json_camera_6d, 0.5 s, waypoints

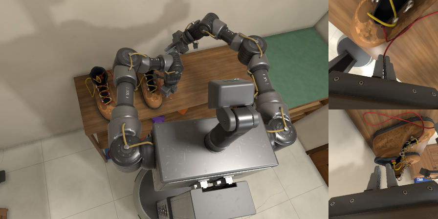R 18 -319 1199, -71 35 61, 24 93 -26, 14. L 17 -87 1257, -10 42 90, 62 -68 39, 4. Base. Camera 1196, 10 -42 -90
{"right": {"position": [0.018, -0.319, 1.199], "rotation": [0.658, 0.036, 0.752, 0.244, 0.935, -0.258], "gripper": 0.014}, "left": {"position": [0.017, -0.087, 1.257], "rotation": [-0.780, -0.597, 0.189, 0.618, -0.684, 0.388], "gripper": 0.004}, "base": [0.000, 0.000, 0.000]}

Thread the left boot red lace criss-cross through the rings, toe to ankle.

{"right": {"position": [0.016, -0.313, 1.199], "rotation": [0.649, 0.027, 0.760, 0.250, 0.936, -0.247], "gripper": 0.014}, "left": {"position": [-0.028, -0.084, 1.229], "rotation": [-0.952, -0.304, 0.028, 0.287, -0.859, 0.424], "gripper": 0.000}, "base": [0.000, 0.000, 0.000]}
